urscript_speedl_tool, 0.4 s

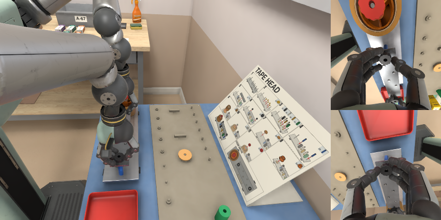R -102 480 366, 1 100 0, -100 1 -3, 24, tips 0 -21 144, 23 15 145, 0 21 147, -23 14 145. L -127 478 577, -1 100 -1, 99 1 -15, 25, tips 0 21 145, 23 -14 145, 0 -22 147, -23 -15 145. Base. Camera 583, 4 63 78, 100 -7 0

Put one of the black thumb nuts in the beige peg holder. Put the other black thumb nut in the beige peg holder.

speedl(in_tool([0.000, 0.000, -0.002, 0.00, -0.01, -2.22]), a=5) # right
rq_move(236) # right
set_thumb([0.000, 0.000, 0.000]) # right
set_index([0.000, 0.000, 0.000]) # right
set_middle([0.000, 0.000, 0.000]) # right
set_ring([0.000, 0.000, 0.000]) # right
speedl(in_tool([0.002, -0.002, -0.001, 0.00, 0.00, -2.19]), a=5) # left
rq_move(235) # left
set_thumb([0.000, 0.000, 0.000]) # left
set_index([0.000, 0.000, 0.000]) # left
set_middle([0.000, 0.000, 0.000]) # left
set_ring([0.000, 0.000, 0.000]) # left
set_base([0.000, 0.000, 0.000])
